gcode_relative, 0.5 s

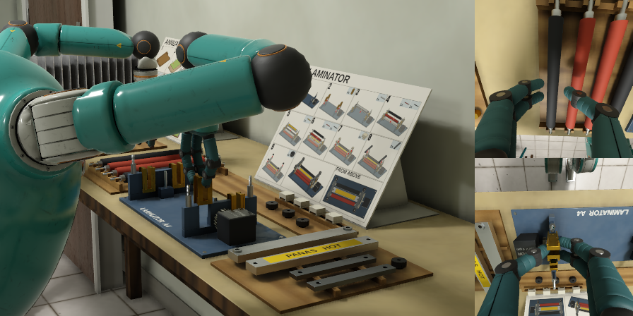R 372 -118 918, 5 4 -100, -2 100 4, 12, tips 0 -15 144, 12 14 146, -12 14 146. L 490 411 874, 0 0 -100, -1 -100 0, 30, tips 0 24 145, 12 -23 146, -12 -23 146. Base. Camera -274 -1378 1308, 48 84 -24, 87 -50 0

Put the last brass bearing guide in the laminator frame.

T1 G91 G1 X0.9 Y0.2 Z-9.9 A0.0 B0.0 C0.0 S0.3
T2 G91 G1 X0.0 Y0.0 Z0.0 A0.0 B0.0 C0.0 S29.9
